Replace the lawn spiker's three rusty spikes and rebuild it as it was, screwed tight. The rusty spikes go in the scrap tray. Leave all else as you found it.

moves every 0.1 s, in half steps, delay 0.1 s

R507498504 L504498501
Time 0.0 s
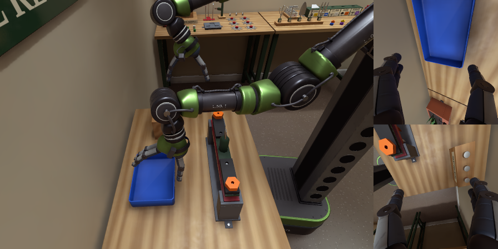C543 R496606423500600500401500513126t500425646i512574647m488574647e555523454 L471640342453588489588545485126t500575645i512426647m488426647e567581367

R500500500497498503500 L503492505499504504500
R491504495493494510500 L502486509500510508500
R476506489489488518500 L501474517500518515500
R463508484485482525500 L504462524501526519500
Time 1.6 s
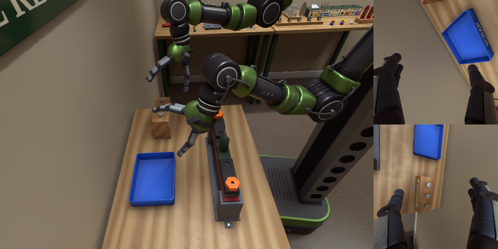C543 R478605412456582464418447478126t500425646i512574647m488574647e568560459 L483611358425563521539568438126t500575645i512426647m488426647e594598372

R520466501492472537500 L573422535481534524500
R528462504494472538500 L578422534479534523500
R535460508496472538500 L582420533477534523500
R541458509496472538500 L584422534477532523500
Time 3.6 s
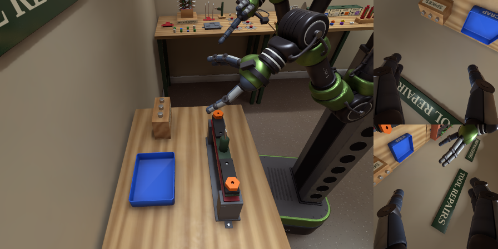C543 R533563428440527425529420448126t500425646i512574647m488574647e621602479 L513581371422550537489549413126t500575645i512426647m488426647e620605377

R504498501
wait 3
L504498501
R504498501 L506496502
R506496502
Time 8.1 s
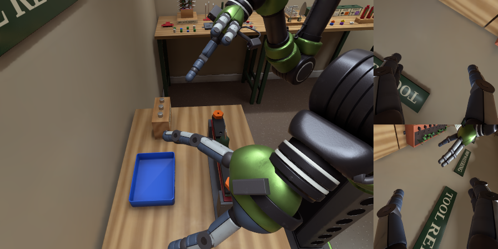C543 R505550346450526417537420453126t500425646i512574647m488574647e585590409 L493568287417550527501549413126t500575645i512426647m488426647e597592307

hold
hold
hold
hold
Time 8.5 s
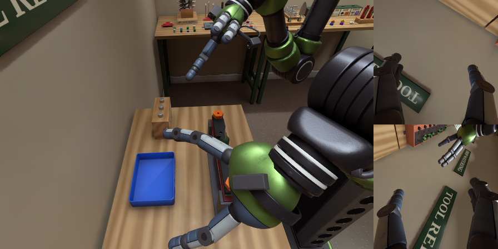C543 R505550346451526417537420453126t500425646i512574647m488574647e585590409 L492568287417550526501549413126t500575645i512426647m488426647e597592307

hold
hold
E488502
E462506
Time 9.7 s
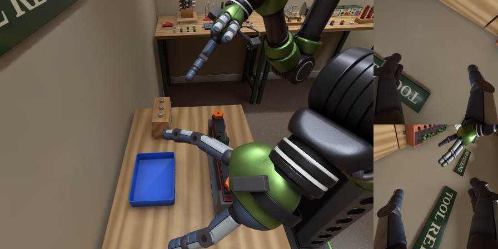C543 R505550346450526417537420453126t500425646i512574647m488574647e585590409 L493568287417550526501549413126t500575645i512426647m488426647e597592307

hold
hold
R506506498506496502500t500505500i500495500m500495500 L504506512496506498500t500495500i500505500m500505500
R508516496512490506500t500512500i500488500m500488500 L506514522492514496500t500488500i500512500m500512500
R512530492520484508500t500511500i500489500m500489500 L510524536488522492500t500488500i500512500m500512500
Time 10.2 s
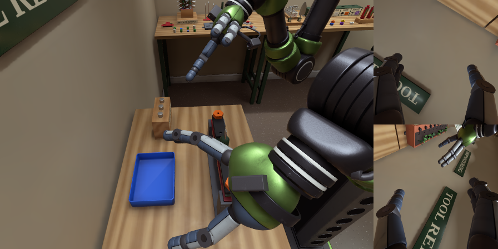C543 R505550346451527417538421452125t500428646i512570647m488570647e585590409 L493569287418551527500547412125t500572646i512429647m488429647e597592307

R516540490526478510500t500511499i500490499m500490499 L513532546484530490500t500489500i500511500m500511500
R520546490532474510500t500511499i500489499m500489499 L515538552482534488500t500489500i500511500m500511500
R522550492534472510500t500511500i500489500m500489500 L517542554480536488500t500489500i500511500m500511500
R522550496534472510500t500512500i500488500m500488500 L521542554480538488500t500489500i500511500m500511500
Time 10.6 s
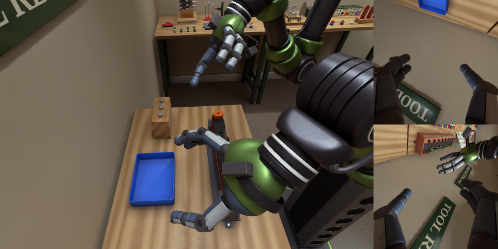C543 R508558344461538416549432446094t500444645i512555646m488555646e587590409 L495575295427559536487539409095t500557646i512445647m488445647e600592308

R522550496534472510500t500513500i500487500m500487500 L523542552480538488500t500489500i500511500m500511500
R520550500536470510500t500512500i500488500m500488500 L525540550480538488500t500489500i500511500m500511500
R520552500536470510500t500505500i500496500m500496500 L525540548480538488500t500498500i500502500m500502500
R520552504536470510500t500516498i500488499m500488499 L527540546480540490500t500486498i500511499m500511499
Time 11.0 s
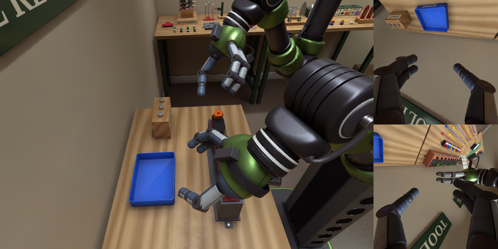C543 R511567344472554420563447443066t500458645i512541647m488541647e588591410 L499583304441569543469530410069t500544646i512458647m488458647e603593309

R522550506534472510500t500504500i500497500m500497500 L530540544480540490500t500499500i500501500m500501500
R520550510534472508500t500516497i500487498m500487498 L532540542480538490500t500485498i500512499m500512499
R520548512534470508500t500495501i500502501m500502501 L532538540480538490500t500502500i500501500m500501500
R520548512534470506500 L532538538480538492500t500502500i500499500m500499500
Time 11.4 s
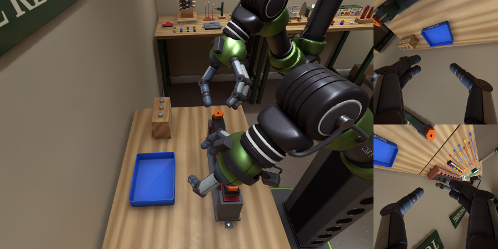C543 R515577345482568429575463446045t500470644i512532646m488532646e590591410 L504590312457577546450522416052t500534645i512465646m488465646e607593310

R520546514534470506500i500506501m500506501 L532538536480540492500
R518546516534470506500 L534538532480540492500i500498500m500498500
R516544520534470508500 L534536530480540494500
R516544522536470506500 L534536528480538494500
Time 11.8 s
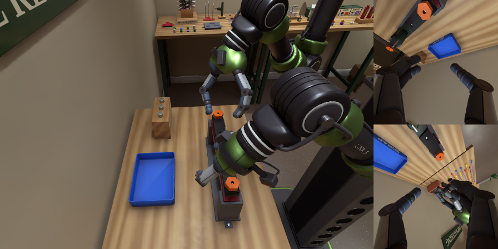C543 R518585348491581442586477455059t500462646i512538647m488538647e592591411 L509597318472585545432515428059t500539645i512462647m488462647e610592310

R516542524536470506500 L534536528480540494500
R516540524534470506500 L534534524480540494500
R514538526534470506500 L534534522480540494500
R514536528534470504500 L534534522480538496500
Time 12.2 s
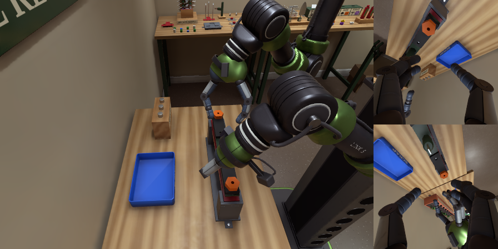C543 R520593352497591460594489468059t500461646i512538647m488538647e593591411 L515604322486591539417510445059t500539645i512462647m488462647e614592309

R512534528534470504500 L534532520480538496500
R510532530534470504500 L532530518480538498500
R510530530534470504500 L530526514482534498500
R508526530534472504500 L524520512486528498500
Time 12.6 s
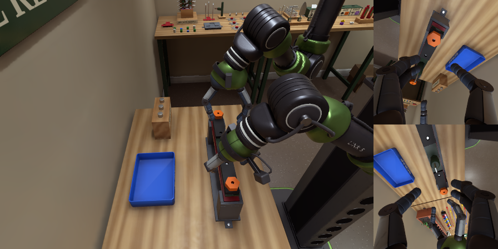C543 R522599357500597477598496482059t500461646i512538647m488538647e595592412 L520609325495595530408507462059t500539645i512462647m488462647e617592308

R508522528530474502500 L516514508492520498500
R506518522524478502500 L510508504
R504512516518484502500 L506504502498504500500
L502500500
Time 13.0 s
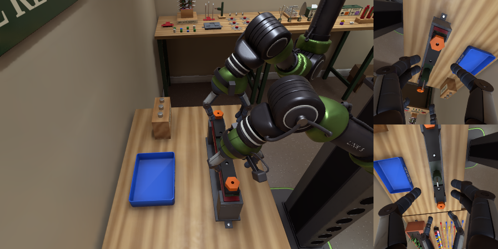C543 R523604362500600497600500499059t500461646i512538647m488538647e596592413 L523612327500597525403506475059t500539645i512462647m488462647e619592308

L502498500
R502500502
hold
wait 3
R502504500500508500500t500505500i500495500m500495500 L504516496500506502500t500495500i500505500m500505500
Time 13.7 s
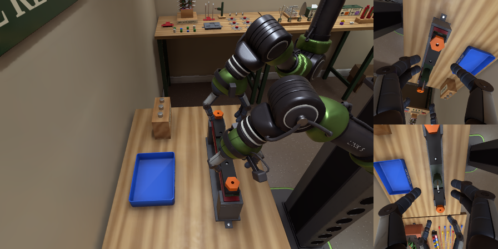C543 R523604363500600500600500501059t500461646i512538647m488538647e597592413 L523612327500597524403506475059t500539645i512462647m488462647e619592308

R504508498500516500500 L506534490500510502500
R504516496500528500500t500505500i500495500m500495500 L508554484500516504500t500495500i500505500m500505500
R504520496500536500500t500501500i500499500m500499500 L508562484500518506500t500492499i500506499m500506499
R502526496500542500500t500510498i500493499m500493499 L508560486500516506500t500499500i500501500m500501500
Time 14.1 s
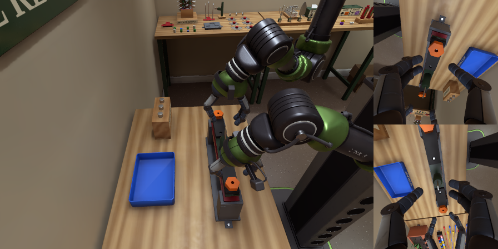C543 R523606363500600500600500490050t500466646i512533647m488533647e596592413 L524619325500597524402505482049t500534645i512467647m488467647e622591308

R502526496500544500500t500503500i500497500m500497500 L506550492500510504500
R504528496500546500500t500509498i500492499m500492499 L504540496
R504528496500546500500t500498500i500501500m500501500 L502532498
R504528496500546500500i500501500m500501500 L502520500
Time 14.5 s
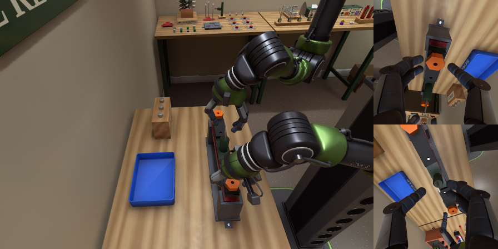C543 R523611362500600499593500464037t500473645i512528646m488528646e595592411 L525628323500597524401503488048t500533645i512468647m488468647e627590309

R504528496500546500500
R504526496500546500500t500498501
R504526496500544500500
R502528496500540500500
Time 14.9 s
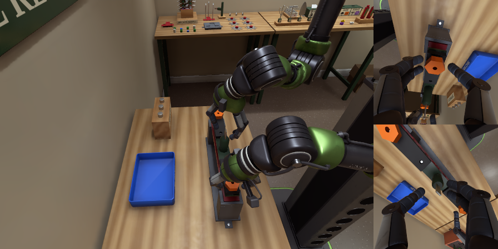C543 R524616361500600499580500440043t500469645i512529646m488529646e594591409 L525630323499597524401502488048t500533645i512468647m488468647e628590309

R502528496500534500500
R502528498500528500500
R504528500500522500500
R504528500500516500500
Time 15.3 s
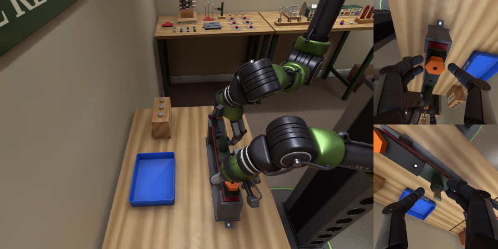C543 R524621360500600499566500425043t500469646i512529646m488529646e592591407 L525630323499597524401502488048t500533645i512468647m488468647e628590309

R504528500500510500500
R502520502
R502510502
hold
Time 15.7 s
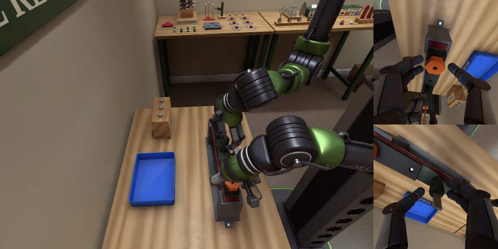C543 R524626360500600500561500421043t500469646i512529646m488529646e592591407 L525630323499597524401502488048t500533645i512468647m488468647e628590309

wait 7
L500500500
hold
hold
hold
R502498500t500504500i500496500m500496500 L502498500500502500500t500496500i500504500m500504500
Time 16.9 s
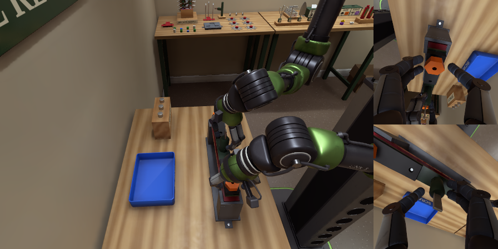C543 R524626360500600500561500421043t500469646i512529646m488529646e592591407 L525630323499597524401503488048t500533645i512468647m488468647e627590309

R502498500500502500500t500512500i500488500m500488500 Lt500489500i500511500m500511500
Rt500506500i500495500m500495500 Lt500492498i500506499m500506499
R502498500500500500500t500509497i500493498m500493498 Lt500498500i500502500m500502500
Rt500503500i500497500m500497500 L502498502t500498500i500502500m500501500
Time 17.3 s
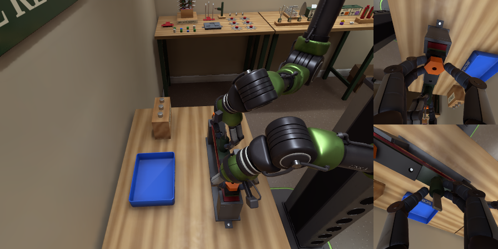C543 R524626360500600500561500420028t500477646i512522646m488522646e592591407 L524630323500597524401503489033t500525645i512475646m488475646e627590309

R502498500500492500500t500508498i500494499m500494499 Lt500488497i500510498m500510498
R502498500500462500500t500519492i500485495m500486495 Lt500478492i500517495m500517495
R502500500500426500500t500530484i500477490m500477490 Lt500477491i500518494m500517494
R502498500500400500500i500477490 Lt500477491i500518494m500517494
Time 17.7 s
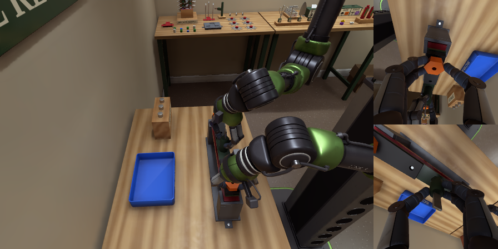C543 R524626360500600500570500429021t500481644i512519646m488519645e593591408 L524630323500597524401503489028t500523644i512477646m488477646e627590309

R502498500500390500500t500529485i500476490m500478491 L504496502t500476489i500520493m500520493
R502496500500388502500 Lt500473488i500522492m500522492
R502496500498388502500 Lt500472487
R502496500498388502500m500477491
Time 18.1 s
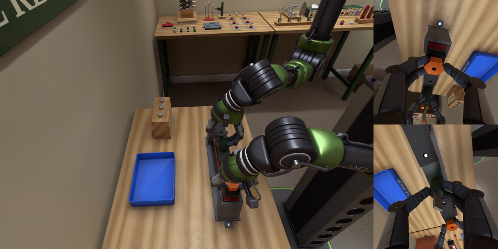C543 R524626359501600501599499486020t500482644i512519646m488518645e599592414 L524630323500597524401503488027t500522644i512478646m488478646e627590309

R502496500498394502500 Lt500474488i500521492
R502496500498424502500
hold
R500496500498486502500
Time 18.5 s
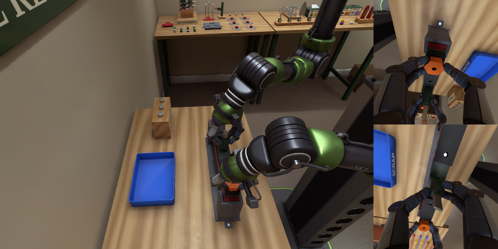C543 R524626359501600501591499541020t500482644i512519646m488518645e603593419 L525630323500597524401503488027t500522644i512478646m488478646e627590309

hold
hold
R502496502500502502500t500522490i500481493m500482493
Rt500508497i500493498m500494498
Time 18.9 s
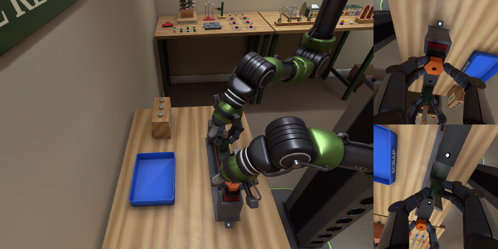C543 R524626359501600500590499544020t500482644i512519646m488519646e604593419 L525630323500597524401503488027t500522644i512478646m488478646e627590309

Rt500499500i500501500m500501500
R500498504500502500500t500498500i500502500m500502500
R498498518500514500500t500497500i500503500m500503500
R498498534500528500500t500496500i500503500m500503500
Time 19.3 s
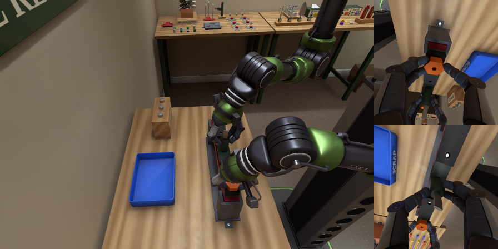C543 R523626359500600500591500542025t500480644i512522646m488521646e604593419 L525630323500597524401503488027t500522644i512478646m488478646e627590309

R507498544500540500500t500487501i500512500m500512500
R520500542500544500500t500479501i500519500m500523500
R532500530500546502500t500474501i500525500m500526500
R542500518500544502500t500476500i500524500m500523500
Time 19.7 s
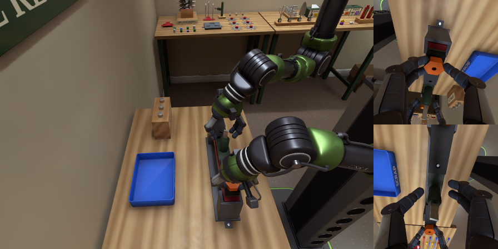C543 R525626366500600500598500520056t500463645i512536646m488538647e606593421 L525630323500597524401503488027t500522644i512478646m488478646e627590309

R546498503500544502500t500484500
R546498493500544500500
R544498481500546500500
R540498476500542500500
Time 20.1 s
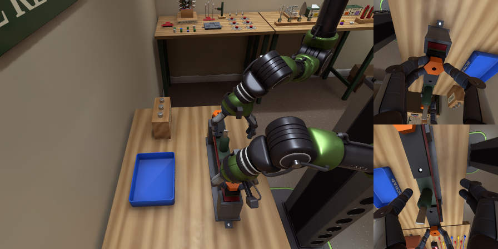C543 R532625366500600500600500493094t500444646i512555646m488555647e609592424 L525630323500597524401503488027t500522644i512478646m488478646e627590309

R528498482500530500500
hold
R506500498
hold
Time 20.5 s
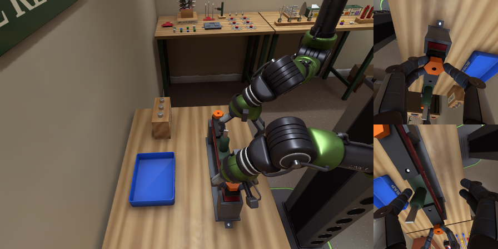C543 R536625363499600500597501477095t500443646i512556646m488555646e607592423 L525630323500597524401503488027t500522644i512478646m488478646e627590309

hold
R506500496
R506500492500500498500
R496500480
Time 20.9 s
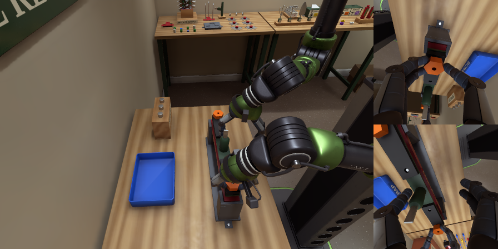C543 R537626363500600500597500477095t500443646i512556646m488555646e607592423 L525630323500597524401503488027t500522644i512478646m488478646e627590309

R486498472
R484498462
R490498456
R507498454
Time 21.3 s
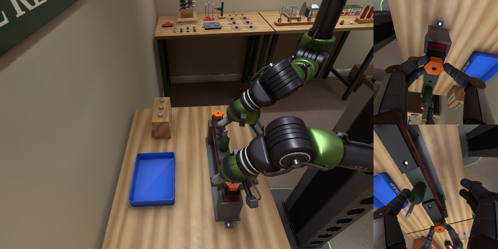C543 R535626359501600500597500476099t500440645i512556646m488555646e604593419 L525630323500597524401503488027t500522644i512478646m488478646e627590309

R520496458t500506501
R534498472t500507501
R542498486t500509501
R544498507t500509501
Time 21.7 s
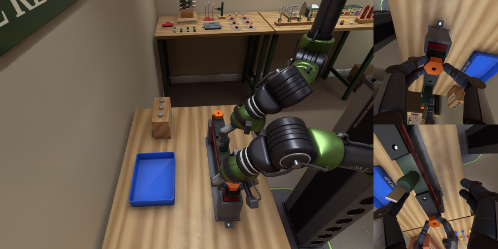C543 R537625351500600500597500477100t500438645i512556646m488555646e601592416 L525630323500597524401503489027t500522644i512478646m488477646e627590309

R540500522t500509501 Lt500475489
R530500538
R517500546
R500498544t500499500
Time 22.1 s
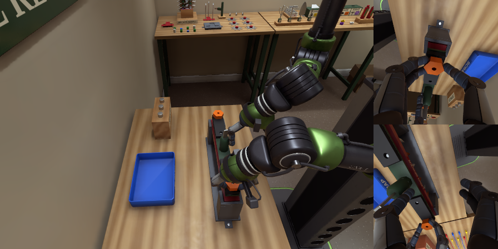C543 R543625354500600500597500477090t500449646i512556646m488555646e604593420 L525630323500597524401503488027t500522644i512478646m488478646e627590309

R486498540t500497500
R474498528t500496500
R464498516t500493500
R460498498t500491500
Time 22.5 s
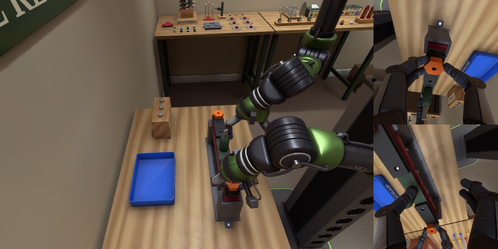C543 R540625361501600500597499476087t500451646i512556646m488555646e607592423 L525630323500597524401503488027t500522644i512478646m488478646e627590309

R462498482t500490499
R472498464t500490499
R487498452t500494499
R505498452
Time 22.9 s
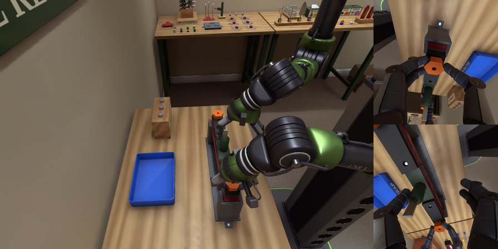C543 R534625358501600500597499475100t500438645i512556646m488555646e604593419 L524630323500597524401503488027t500522644i512478646m488478646e627590309

R520498458t500503500
R534498472t500505500 Lt500476490i500520492
R540498486t500507501
R542498504t500509501
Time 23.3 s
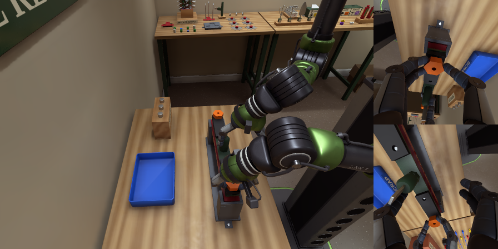C543 R537625351500600500597500477104t500435644i512556646m488555646e601592416 L525630323500597524401503489027t500522644i512478646m488477646e627590309

R540498520500500500500t500511502
R530498536t500510501
R519500550t500506501
R501500550
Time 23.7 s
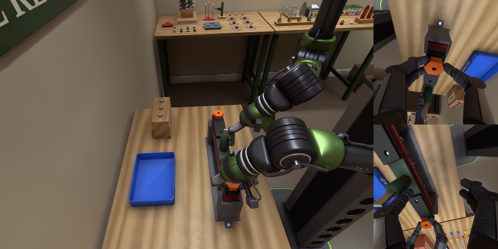C543 R543625354500600500598500478091t500447646i512556646m488555646e604593419 L525630323500597525401503489027t500522644i512478646m488478646e627590309

R486500542t500498500
R472498528t500497500
R464498514t500495500
R462498496t500493499
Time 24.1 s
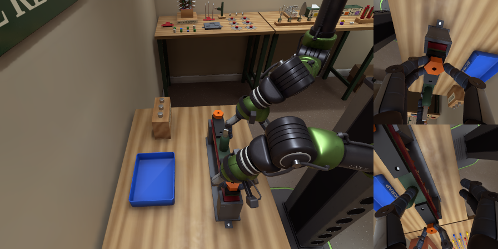C543 R541625361501600500597499477088t500450646i512556646m488555646e607592423 L525630323500597524401503488027t500522644i512478646m488478646e627590309

R464498480t500490499
R472496464t500490499
R485496452t500492499
R503496450
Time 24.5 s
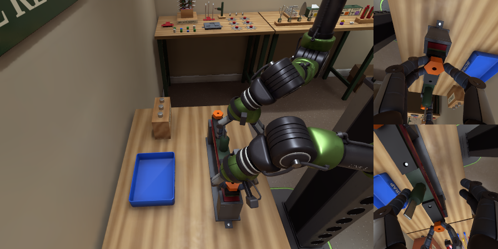C543 R535625360501600500597499475098t500440645i512556646m488555646e604593419 L525630323500597524401503488027t500523644i512478646m488478646e627590309

R520498456t500502500
R534498472t500505501
R540498486t500507501 Lt500476490i500519493m500520492
R542498504t500509502
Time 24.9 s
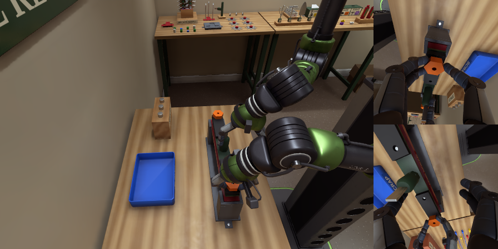C543 R537625351500600500597500477104t500435644i512556646m488555646e601592416 L525630323500597524401503489027t500522644i512478646m488478646e627590309

R540498520t500511502
R532498536t500510502
R519500550t500507501
R501500550
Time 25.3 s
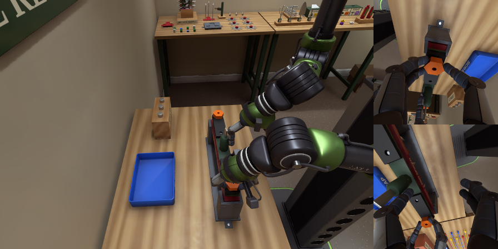C543 R543624354500600500598500478091t500447646i512556646m488555646e604593419 L525630323500597525401503489027t500522644i512478646m488478646e627590309

R486500540500502500500t500499500
R474500528t500497500
R464498514t500494499
R462498496t500492499
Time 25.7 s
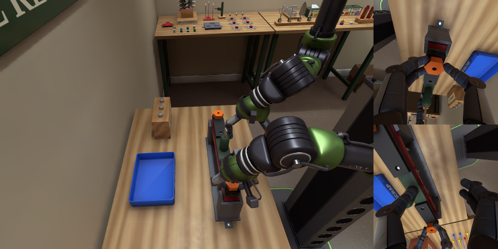C543 R540625361501600500597499477087t500451647i512556646m488555646e607592423 L525630323500597524401503488027t500523644i512478646m488478646e627590309

R462498480t500490498
R472496464t500489498
R485496450t500491498
R505496450t500497500
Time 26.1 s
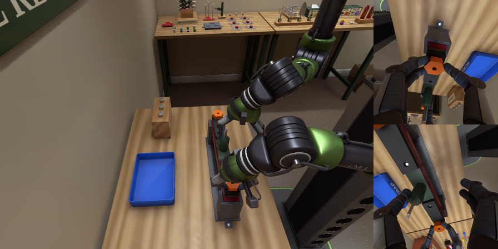C543 R534625359501600500597499476100t500439644i512556646m488555646e604593419 L524630323500597524401503488027t500523644i512478646m488478646e627590309

R520496458t500502501
R534498472t500504501
R540498486t500507502
R542498504t500509502
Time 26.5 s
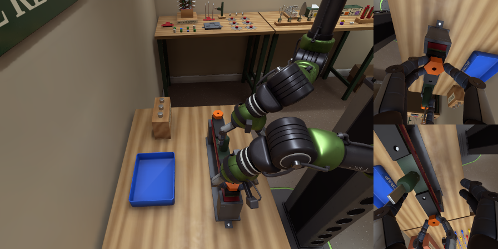C543 R537624351500600500597500477104t500434644i512556646m488555646e601592416 L525630322500597524401503488027t500522644i512478646m488478646e627590309

R540498522t500511502 Lm500521492
R530500538t500510501
R519502550t500507501
R499500548t500501500
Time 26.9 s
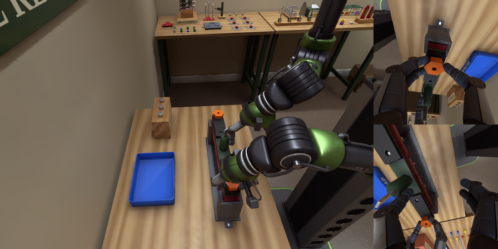C543 R542624353500600500598500479092t500446646i512556646m488555646e604593419 L525630323500597525401503489027t500522644i512478646m488478646e627590309

R486498540
R472498528t500496500
R466498518t500494499
R470498516t500492499
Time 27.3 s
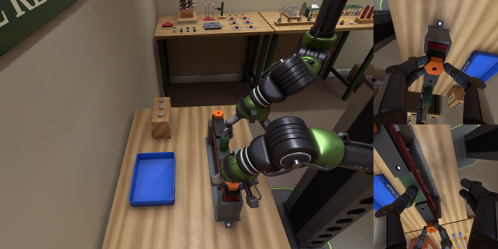C543 R540624361501600500597499477087t500451646i512556646m488555646e607592423 L525630323500597524401502488027t500523644i512478646m488478646e627590309

R480498518t500490499
R490498514t500490499
Rt500496499
Rt500501500
